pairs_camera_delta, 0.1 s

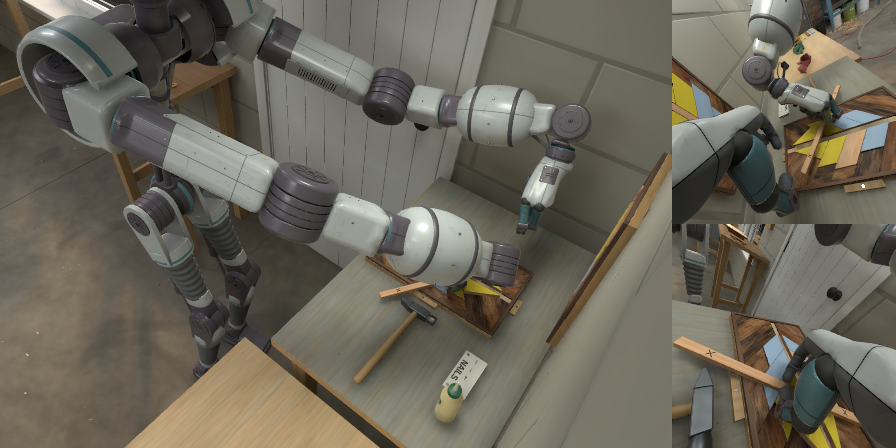R 282 138 1259, -4 63 77, -18 -76 62, 0, tips 24 43 133, 27 72 136, 9 54 80. L 459 -5 1211, -3 69 73, 41 -65 63, 28, tips 24 -25 133, 25 -92 135, 9 -54 93. Base. Camera 1897, 3 -69 -73

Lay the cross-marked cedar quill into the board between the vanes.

R: position x=+1 y=-9 z=-7 rotation rx=+0.2 ry=+0.7 rz=+0.7 grip=-1 thumb thumb_x=+2 thumb_y=+14 thumb_z=-7 index index_x=+2 index_y=-13 index_z=-7 middle middle_x=+0 middle_y=+1 middle_z=-1 | L: position x=+0 y=+0 z=+0 grip=+1 thumb thumb_x=+0 thumb_y=+0 thumb_z=+0 index index_x=+0 index_y=+0 index_z=+0 middle middle_x=+0 middle_y=+0 middle_z=+0 | base forward=+0 left=+0 turn_left=+0.0
